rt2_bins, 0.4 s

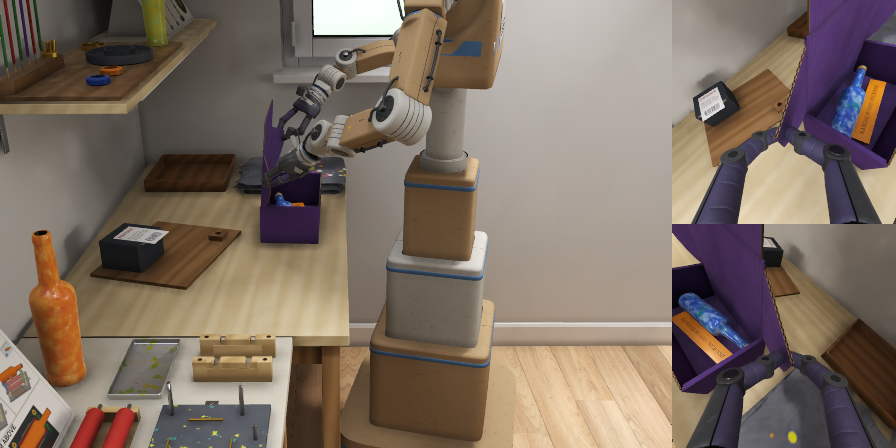R 504 -157 200, 49 59 -64, 85 -48 22, 0, tips 0 -7 145, 0 8 146. L 402 245 201, 72 -29 -63, -52 -82 -21, 0, tips 0 7 145, 0 -8 146. Base. Camera -189 1861 833, 23 -89 -40, -97 -25 -1

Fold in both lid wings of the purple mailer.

0 98 143 128 147 156 84 255 128 128 128 128 128 128 109 99 128 98 142 171 255 128 128 128 128 128 128 128 128 128
